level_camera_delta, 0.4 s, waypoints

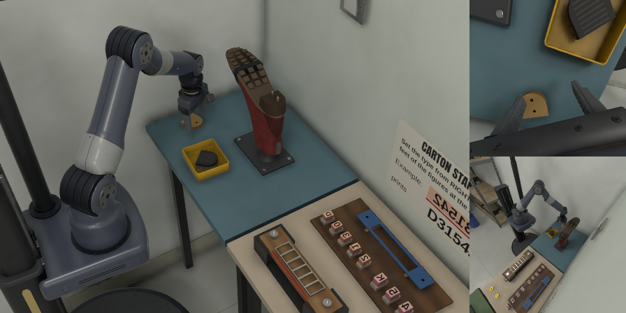R -163 1267 1439, 1 100 0, -49 0 -87, 76. Base. Camera 1342, -2 71 71, 100 3 0

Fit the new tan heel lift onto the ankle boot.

R482529565501514500500 B500500500
